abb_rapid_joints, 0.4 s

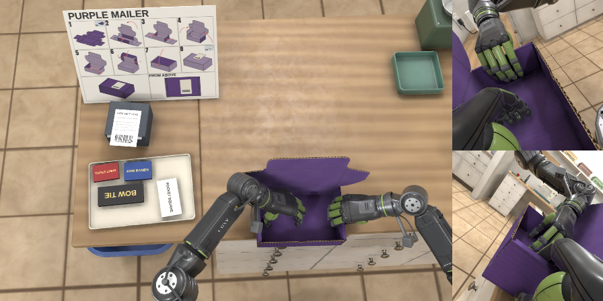R joints 37 31 -34 92 93 -74 -57, 459 -73 925, 1 35 -94, 2 93 35, 10, tips 15 32 124, 21 57 124, 4 57 124, -12 60 121, -29 59 110. L joints 63 32 -66 79 -77 75 134, 470 78 919, -23 -5 -97, -5 100 -4, 62, tips 15 -8 124, 21 -85 126, 4 -86 125, -13 -87 121, -28 -88 109. Torso joints 453. Base. Camera 157 265 2286, 37 -3 -93, -7 -100 0
T_ROB_R: MoveAbsJ [36.8,30.8,-33.5,91.6,92.9,-74.2,-57.4], vmax, fine, tool0;
T_ROB_R: g_MoveTo 10.1;
T_ROB_R: Set_thumb [15.0,31.7,124.5];
T_ROB_R: Set_index [20.7,56.7,124.4];
T_ROB_R: Set_middle [4.0,56.9,124.3];
T_ROB_R: Set_ring [-12.4,59.7,121.4];
T_ROB_R: Set_little [-28.6,59.3,109.8];
T_ROB_L: MoveAbsJ [62.9,32.0,-66.2,78.5,-76.8,74.9,134.3], vmax, fine, tool0;
T_ROB_L: g_MoveTo 62.3;
T_ROB_L: Set_thumb [14.7,-8.5,123.9];
T_ROB_L: Set_index [21.3,-85.4,125.7];
T_ROB_L: Set_middle [3.8,-86.1,125.0];
T_ROB_L: Set_ring [-12.6,-86.7,121.4];
T_ROB_L: Set_little [-27.6,-88.1,109.0];
Set_torso [452.5];
Set_base [0.0,0.0,0.0];

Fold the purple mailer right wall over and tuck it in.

T_ROB_R: MoveAbsJ [37.8,30.6,-35.5,91.8,90.2,-74.5,-54.6], vmax, fine, tool0;
T_ROB_R: g_MoveTo 0.0;
T_ROB_R: Set_thumb [17.1,52.0,117.9];
T_ROB_R: Set_index [20.6,50.8,122.4];
T_ROB_R: Set_middle [4.1,53.9,123.4];
T_ROB_R: Set_ring [-12.4,58.0,120.8];
T_ROB_R: Set_little [-27.6,57.2,108.7];
T_ROB_L: MoveAbsJ [61.7,33.0,-66.6,80.6,-78.5,72.8,133.1], vmax, fine, tool0;
T_ROB_L: g_MoveTo 60.1;
T_ROB_L: Set_thumb [9.4,-11.9,124.0];
T_ROB_L: Set_index [21.3,-85.6,125.7];
T_ROB_L: Set_middle [3.9,-88.9,126.1];
T_ROB_L: Set_ring [-12.6,-85.8,121.5];
Set_base [0.0,-0.1,0.0];
